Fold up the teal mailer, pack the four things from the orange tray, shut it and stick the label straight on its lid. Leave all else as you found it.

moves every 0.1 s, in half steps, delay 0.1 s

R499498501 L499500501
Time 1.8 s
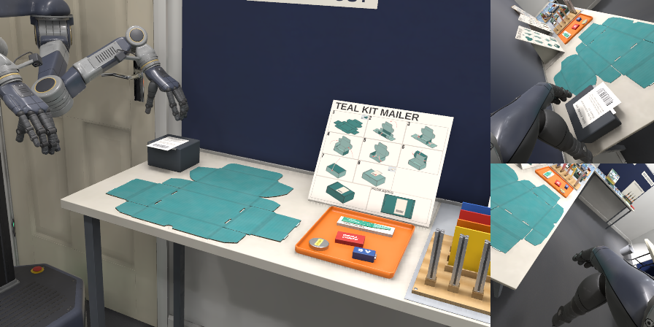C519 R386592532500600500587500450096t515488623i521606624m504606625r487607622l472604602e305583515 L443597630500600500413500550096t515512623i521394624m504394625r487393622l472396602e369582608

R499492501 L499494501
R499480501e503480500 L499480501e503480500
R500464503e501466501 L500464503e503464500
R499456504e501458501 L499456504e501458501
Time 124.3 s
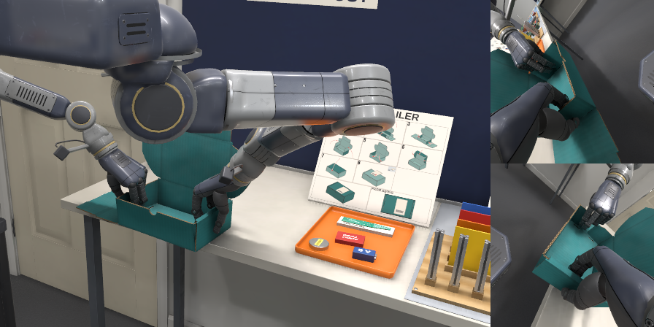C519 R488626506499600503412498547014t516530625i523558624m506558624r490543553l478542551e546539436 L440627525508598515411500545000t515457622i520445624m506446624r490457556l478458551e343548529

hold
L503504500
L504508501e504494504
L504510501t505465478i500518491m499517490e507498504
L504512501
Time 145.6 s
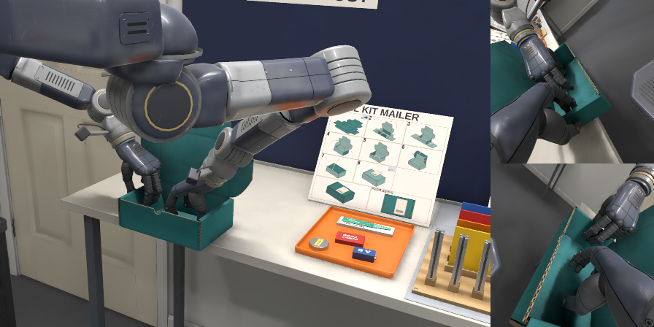C519 R475631514501600503416499555050t515521623i524588625m506583625r490540564l479539558e540535453 L446624530500600500411500546016t516464623i524433625m506433624r490458560l478459554e355539536

L508494494t500500499i500498500m500498500l500501501
L508494494501500501500t500500499i500496500m500496500r500500501
L507496496t500497499i500499500m500499500
L507498496t500497499i500499500m500499500
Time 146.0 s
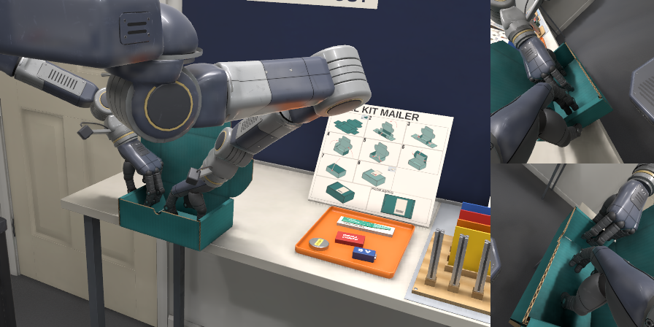C519 R475631514501600503416499555050t515521623i524588625m506583625r490540564l479539558e540535453 L447623529498600501411498546024t515470623i524430625m506430625r491459561l478460555e357537536

L507498496t500508500i500492500m500491500r500500501l501500501
L507496496499500499500t500511500i500490500m500489500r500500502l500500502
L507498496500500500500t500512500i500491500m500489500r500501503
L507502496501500504500t500510500i500493500m500496501r500501503l500500502
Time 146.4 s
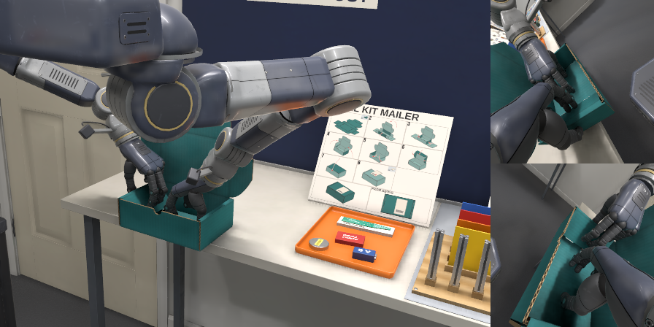C519 R475631514501600504416499555050t515521623i524588625m506583625r490540564l479539558e540535453 L448622528499600501411498546039t515477624i524423625m506422625r491459562l479460556e358537537

L507504499506500511500t500504501i500496500m500502501
L506508500510500521500t500500501i500499500m500505500r500500502l500500502e558452512
L504510499512500522500t500496500i500504500m500499500l501501502
L503510500509500517500t500496500i500505500m500498500
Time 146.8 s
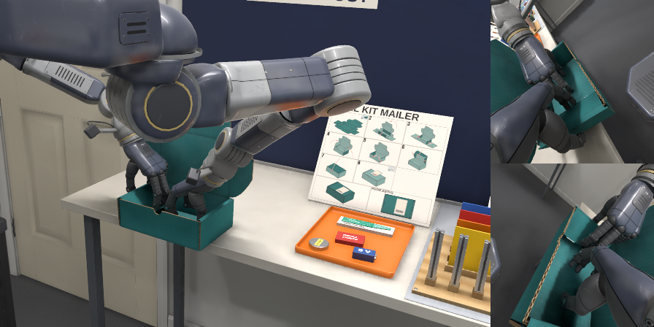C519 R475631514502600504416499555050t515521623i524588625m506583625r490540564l479539558e540535453 L448623528490599505412489546052t515485624i524417625m506420625r491460565l478460558e365531538

L500508503506500511500t500495500i500507500
L497508503504500510500
L497510503503500508500t500497500i500499500
L500510503504500507500t500496500i500499500
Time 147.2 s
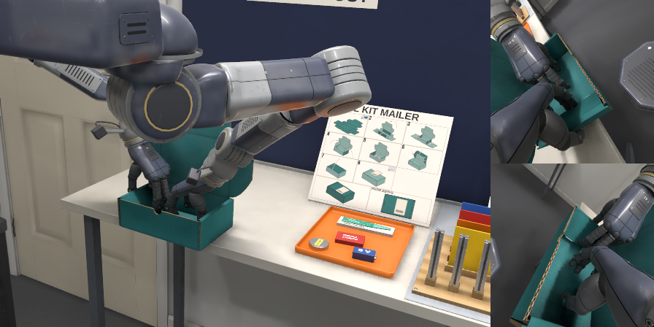C519 R475631514501600503416499555048t515522623i524589625m506581625r490540564l479539558e540535453 L448624528481598510413478545044t515480624i524422625m507420625r491460566l479461560e372526539

L501508501503500506500
L500504500t500496500
Lt500496500
L500502500
